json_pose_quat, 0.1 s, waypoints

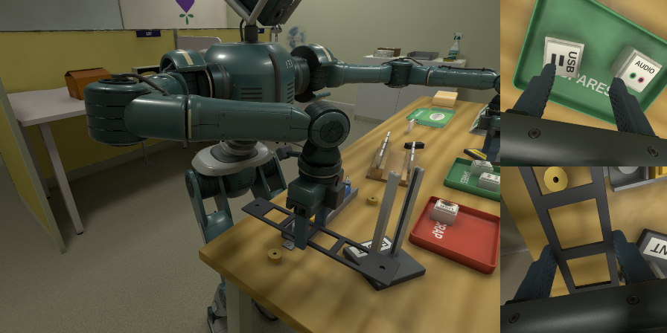R 455 -147 922, 0 0 -100, -27 96 0, 59. L 478 571 917, 6 2 -100, 48 -88 1, 58. Base. Camera 740 -466 1266, -75 49 -45, 55 84 0
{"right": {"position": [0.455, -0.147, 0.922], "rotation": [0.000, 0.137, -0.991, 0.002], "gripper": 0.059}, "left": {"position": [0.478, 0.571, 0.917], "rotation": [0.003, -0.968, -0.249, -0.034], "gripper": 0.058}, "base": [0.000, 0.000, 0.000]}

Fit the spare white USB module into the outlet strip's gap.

{"right": {"rotation": [-0.001, 0.132, -0.991, 0.004], "gripper": 0.049}, "left": {"position": [0.473, 0.604, 0.918], "rotation": [0.009, -0.964, -0.261, -0.041]}}
